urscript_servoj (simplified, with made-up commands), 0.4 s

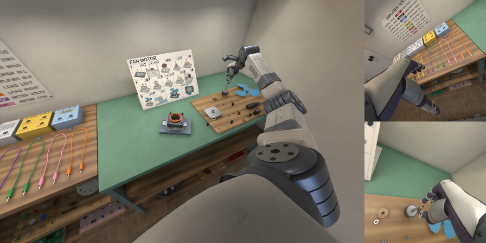R joints 45 69 -17 59 54 -70 11, 541 -734 130, 0 1 -100, 81 -58 0, 8, tips 15 30 125, 16 63 126, 6 44 75, -10 41 66, -21 39 59. L joints 89 97 -51 126 94 -89 31, 381 400 304, 0 0 -100, -100 0 0, 96, tips 15 12 123, 21 -106 124, 4 -106 125, -13 -107 122, -28 -104 102. Torso joints 618. Base. Camera 115 -47 530, 55 -40 -73, -59 -81 0
right: servoj([0.7879, 1.2111, -0.2984, 1.0217, 0.9476, -1.2227, 0.2004])
right: rq_move(233)
right: set_thumb([0.015, 0.030, 0.125])
right: set_index([0.016, 0.063, 0.126])
right: set_middle([0.006, 0.044, 0.075])
right: set_ring([-0.010, 0.041, 0.066])
right: set_little([-0.021, 0.039, 0.059])
left: servoj([1.5589, 1.6846, -0.8869, 2.2075, 1.6443, -1.5533, 0.5478])
left: rq_move(0)
left: set_thumb([0.015, 0.012, 0.123])
left: set_index([0.021, -0.106, 0.124])
left: set_middle([0.004, -0.106, 0.125])
left: set_ring([-0.013, -0.107, 0.122])
left: set_little([-0.028, -0.104, 0.102])
set_torso([0.618])
set_base([0.000, 0.000, 0.0000])

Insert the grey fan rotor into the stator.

right: servoj([0.6993, 1.2022, -0.2846, 1.0178, 0.9630, -1.1483, 0.2149])
right: set_middle([0.006, 0.044, 0.074])
right: set_little([-0.022, 0.039, 0.059])
set_base([0.000, 0.000, -0.0002])
